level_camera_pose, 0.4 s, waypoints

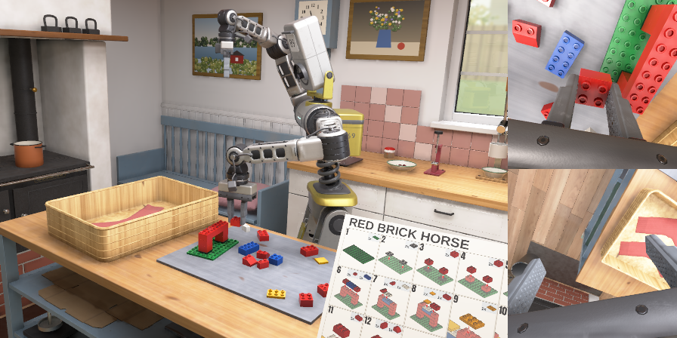R -104 82 1853, 0 100 0, 5 0 -100, 110. L -37 509 1376, 0 100 0, -92 0 38, 30. Base. Camera 618, 1 24 97, 100 -3 0
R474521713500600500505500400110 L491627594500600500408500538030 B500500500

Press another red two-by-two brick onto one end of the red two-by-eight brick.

R474520713 L479627604500600500411500545021
